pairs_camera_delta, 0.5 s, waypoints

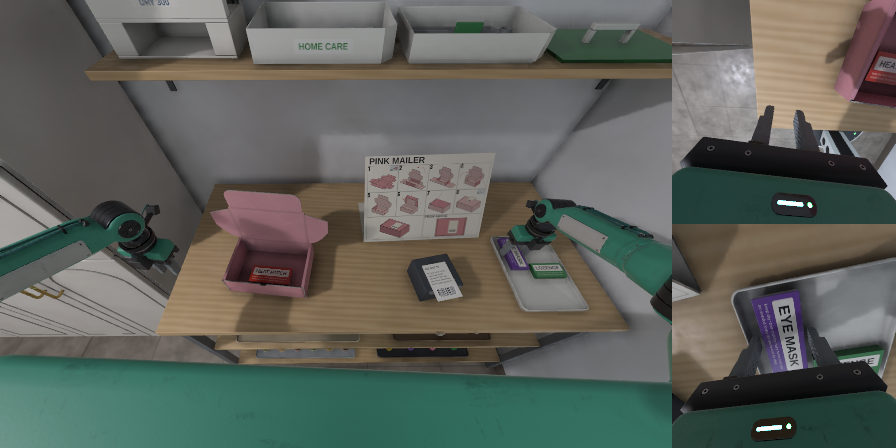R 610 94 880, 0 62 79, 100 0 0, 64. L -455 123 703, 0 62 79, 99 10 -8, 28. Base. Head 2 52. Camera 779, 0 -61 -79

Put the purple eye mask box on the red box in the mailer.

R: position x=+0 y=+4 z=+6 rotation rx=+0.0 ry=+0.1 rz=+0.0 grip=-3 | L: position x=+0 y=+0 z=+0 rotation rx=+0.0 ry=+0.1 rz=-0.1 | base forward=+0 left=+0 turn_left=+0.0 | head pan=+0.1 tilt=-0.1
